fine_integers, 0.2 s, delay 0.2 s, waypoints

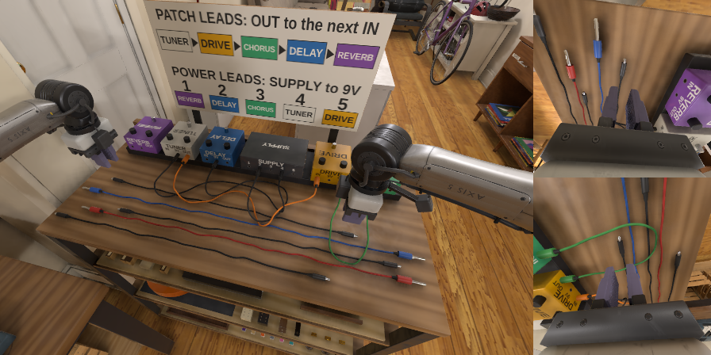R 564 -95 93, 0 0 -100, -100 3 0, 17. L 587 543 93, 0 0 -100, 100 -9 0, 17. Base. Camera 237 19 517, 66 16 -73, 23 -97 0
56396,-9459,9258,21829,-22586,29,1655,58744,54305,9301,23149,21216,-10,1655,0,0,0

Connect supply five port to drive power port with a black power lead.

56382,-9444,7460,21852,-22561,19,1655,58744,54293,7494,23133,21239,-21,1655,6,-1,-4
